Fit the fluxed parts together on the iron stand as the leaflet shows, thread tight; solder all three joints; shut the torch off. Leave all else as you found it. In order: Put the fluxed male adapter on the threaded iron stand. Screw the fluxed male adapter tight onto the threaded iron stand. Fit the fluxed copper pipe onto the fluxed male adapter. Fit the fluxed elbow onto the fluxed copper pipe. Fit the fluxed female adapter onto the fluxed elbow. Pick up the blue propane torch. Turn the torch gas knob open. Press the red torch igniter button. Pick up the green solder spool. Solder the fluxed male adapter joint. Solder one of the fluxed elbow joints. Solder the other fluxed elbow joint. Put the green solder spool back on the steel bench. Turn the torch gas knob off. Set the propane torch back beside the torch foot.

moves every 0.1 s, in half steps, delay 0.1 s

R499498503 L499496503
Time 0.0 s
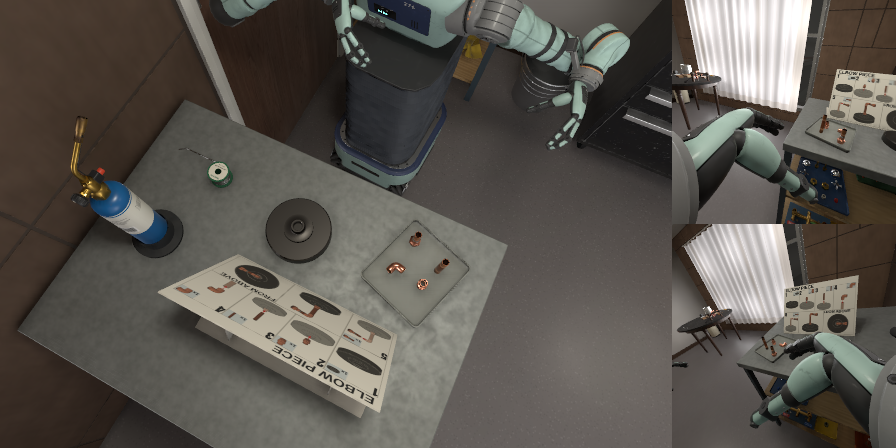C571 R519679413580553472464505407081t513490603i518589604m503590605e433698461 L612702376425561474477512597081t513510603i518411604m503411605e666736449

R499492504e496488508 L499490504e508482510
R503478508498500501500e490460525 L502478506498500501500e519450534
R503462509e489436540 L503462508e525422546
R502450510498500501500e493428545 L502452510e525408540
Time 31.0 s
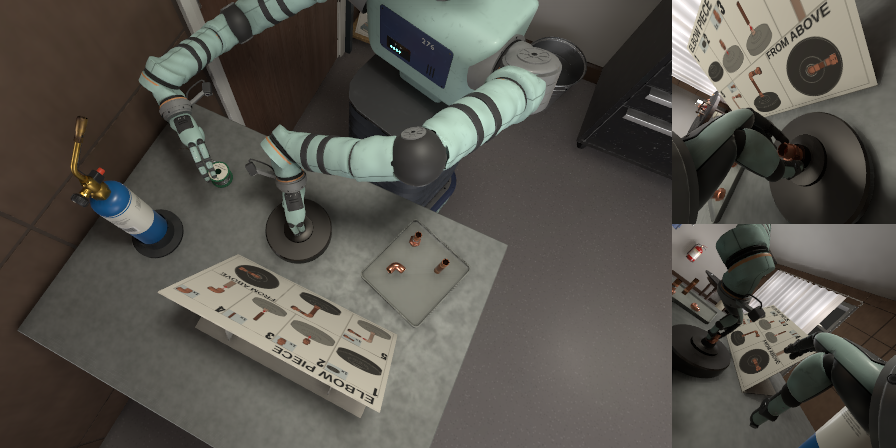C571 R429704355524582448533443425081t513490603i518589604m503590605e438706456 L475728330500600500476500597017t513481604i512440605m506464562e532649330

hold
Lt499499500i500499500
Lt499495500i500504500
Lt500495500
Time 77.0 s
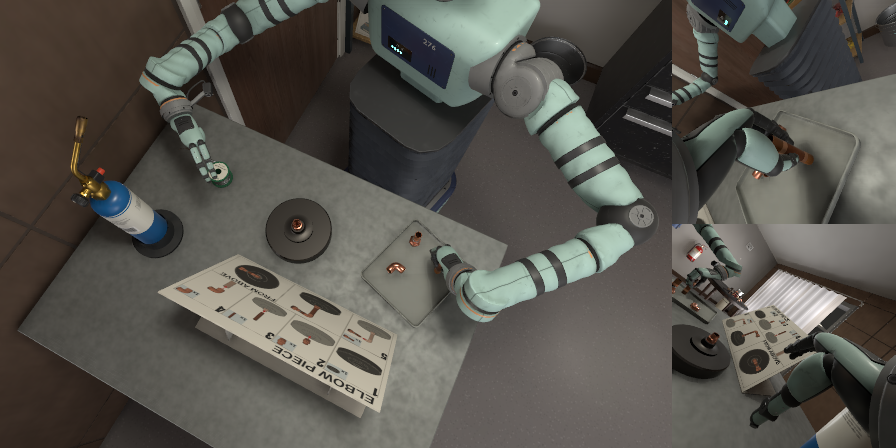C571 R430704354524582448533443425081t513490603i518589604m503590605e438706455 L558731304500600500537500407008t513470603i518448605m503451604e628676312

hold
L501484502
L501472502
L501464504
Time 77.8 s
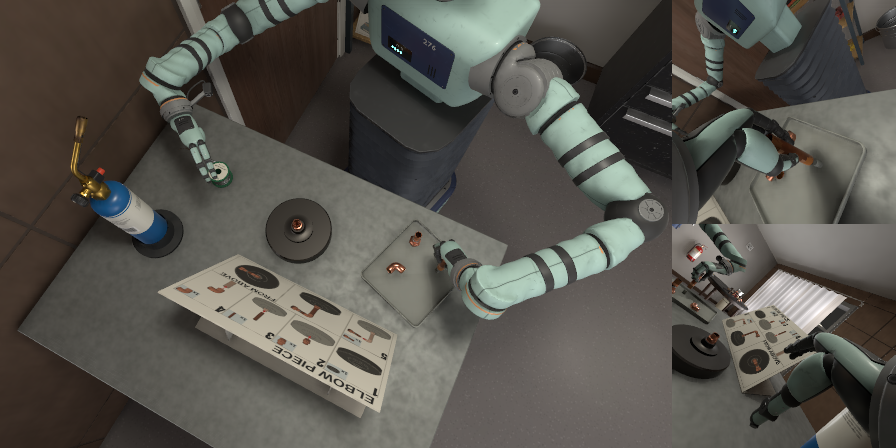C571 R430704354524582448533443425081t513490603i518589604m503590605e438706455 L557721304500600500537500407008t513470603i519448605m503451604e628670312

L427458522t502486495i498511496m501504498
L412472526t501489496i499509497m500503499
L407482530t502487496i499510497
L405486532t502485494i499511496m500504498e418516475
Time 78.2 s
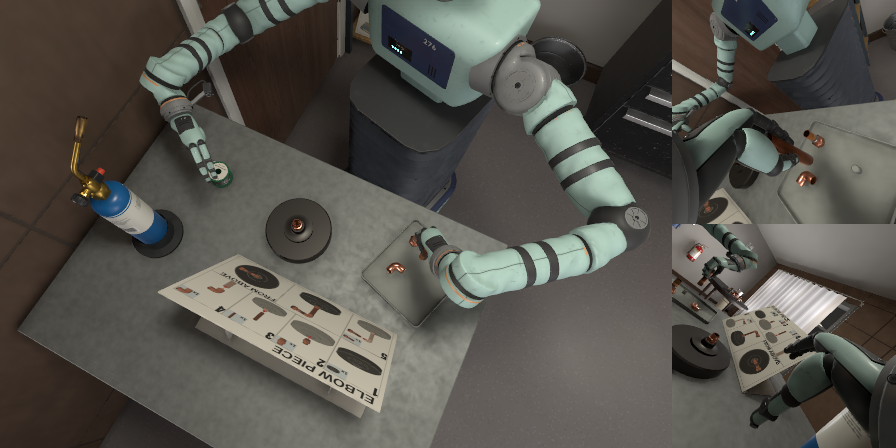C571 R430704354524582448533443425081t513490603i518589604m503590605e438706455 L543711308501600500537500407008t513470603i518448605m504451604e618672307

L405486532t502484494i499513495m501505498e411514479
L405486531499498503500
L405490531t502483494i499514495
L405494531m500505498
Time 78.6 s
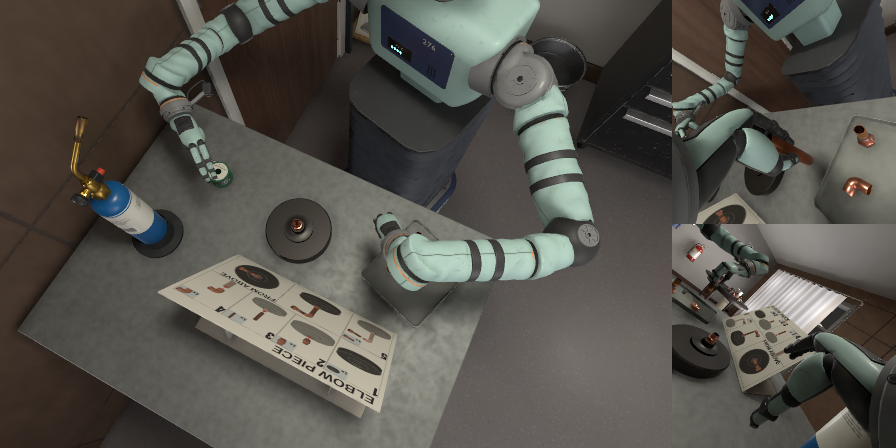C571 R430704354524582448533443425081t513490603i518589604m503590605e438706455 L522708315501600500537500407007t513470603i518448605m504451604e598675302

L405496531
L405498531
L407500530
L407500530t502485494i499513495
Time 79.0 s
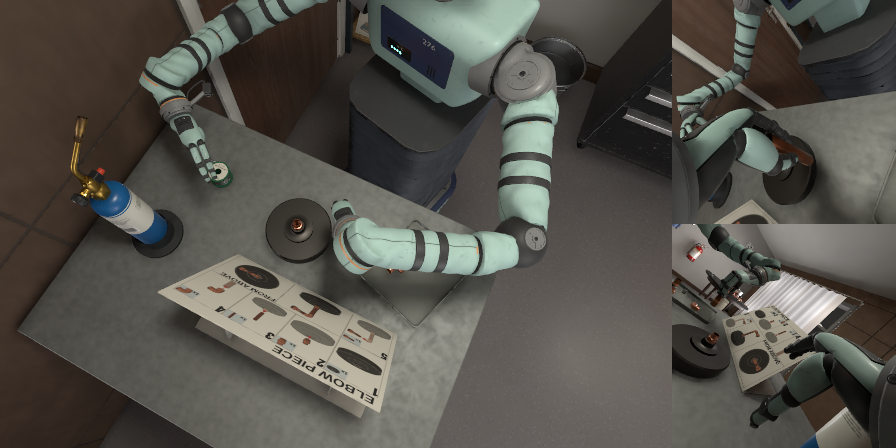C571 R429704354524582448533443425081t513490603i518589604m503590605e438706456 L500708322501600500537500407007t513470604i518448605m503451604e577677303

L408500527
L420500525
L437504521t502486495i498512496m500504499
L464514511
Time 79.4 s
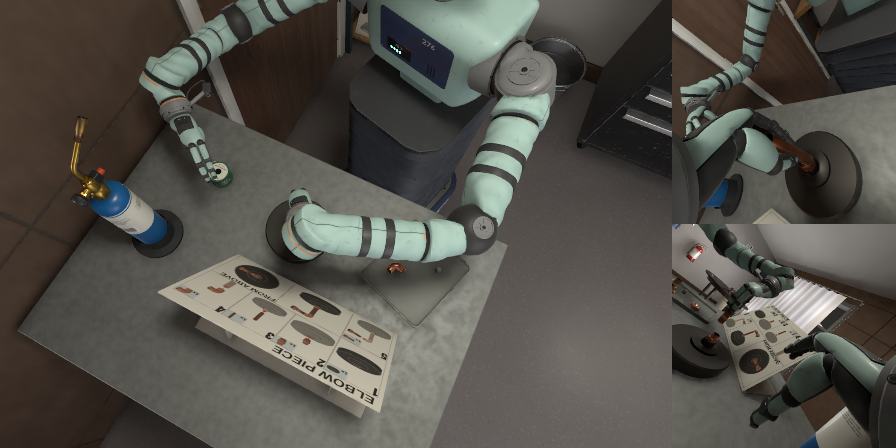C571 R429704355524582448533443425081t513490603i518589604m503590605e438706456 L480708328501600500537500407007t513470604i519449605m503452604e557677310

L489522504
L500516500t502490496i500510496m501503498
L504504499499500503500t501493498i500507498m501502499
Lt501493498m501501499
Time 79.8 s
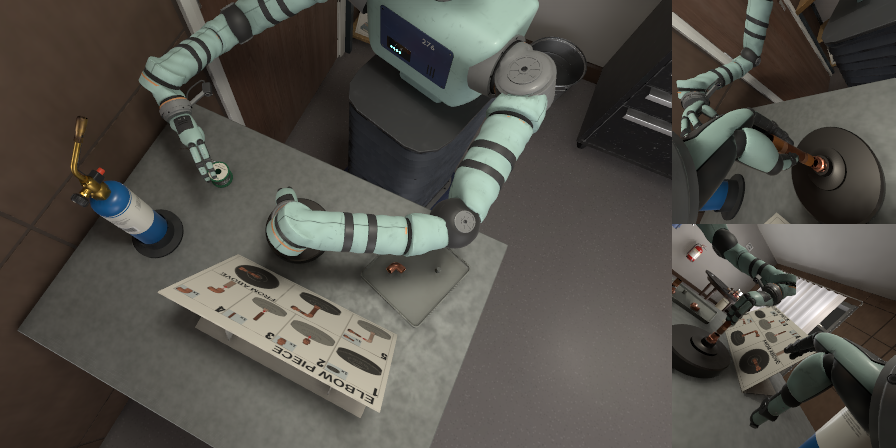C571 R429704355524582448533443425081t513490603i518589604m503590605e438706456 L475712330501600500537500407008t513470604i517448605m503452605e552678312

L503496501t501490496i499508497
Lt501489496m500502499
hold
Lt501488496i500509497m500503499
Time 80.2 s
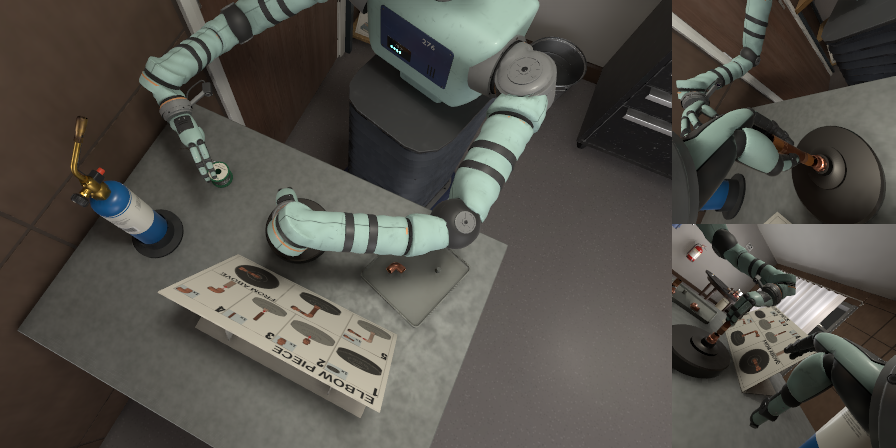C571 R429704355524582448533443425081t513490603i518589604m503590605e438706456 L475712330500600500537500407009t513471604i517449605m504451605e553679312

hold
L504496501
L506496498i499510497
hold
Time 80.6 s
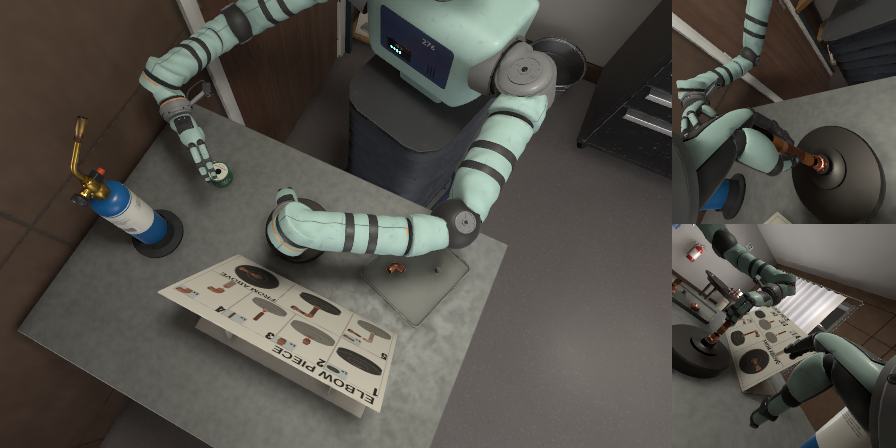C571 R429704355524582448533443425081t513490603i518589604m503590605e438706456 L475712330500600500537500407008t513471604i518449605m504451605e553679312

hold
hold
L503500501504500501500
L504504501509500501500
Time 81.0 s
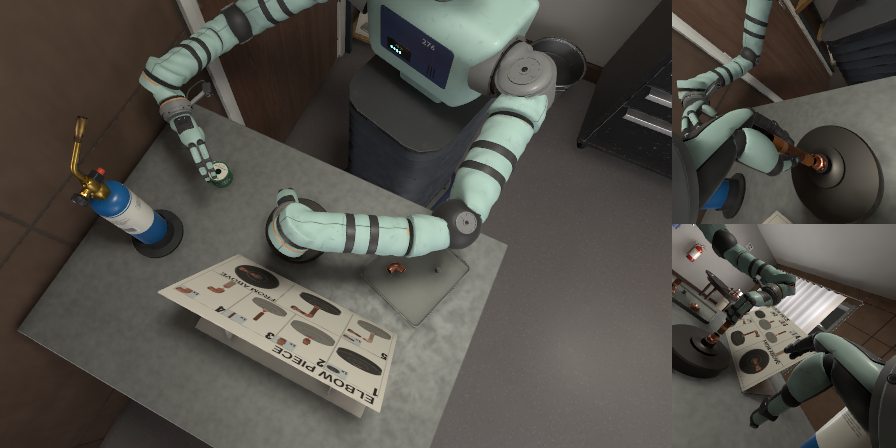C571 R429704355524582448533443425081t513490603i518589604m503590605e438706456 L475712329500600500537500407008t513471604i518449605m504451605e553679312

L506504498509500501500
L504502499506500500500
L504500499
hold
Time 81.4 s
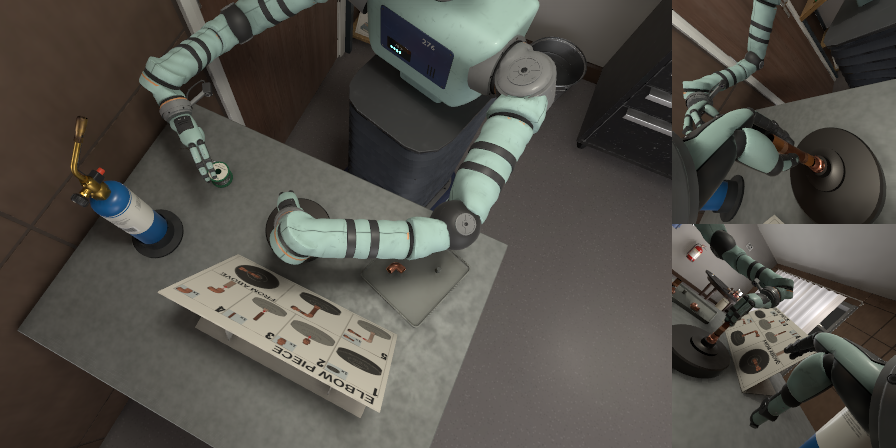C571 R429704355524582448533443425081t513490603i518589604m503590605e438706456 L475713329500600506537506407008t513471604i518449605m504451605e553680312

hold
hold
L503498503
L503500503
L503502501
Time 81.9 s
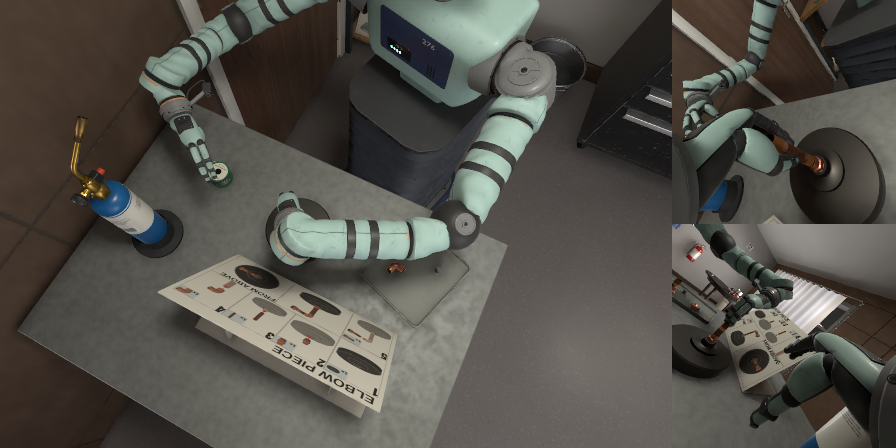C571 R429704355524582448533443425081t513490603i518589604m503590605e438706456 L475713329500600506537506407008t513471604i518449605m504451605e553681312

L503504501
L503506501
L503508501
L503510501
